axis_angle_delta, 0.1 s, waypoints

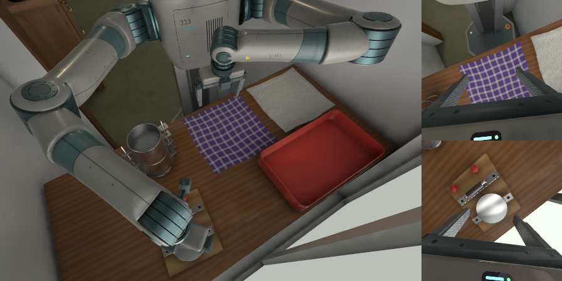R 736 -234 888, 0 0 -100, 62 79 0, 119. L 319 -6 931, -23 0 -97, 0 100 0, 128. Base. Camera 837 -172 1527, -50 12 -86, 29 96 -3

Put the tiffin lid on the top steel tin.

right position: 0.1 0.1 -4.2; rotation: -0.09 0.07 -0.99 0.7
left position: 0.0 0.0 0.0; rotation: -0.97 0.24 0.08 0.1
base: 0.0 0.1 0.0
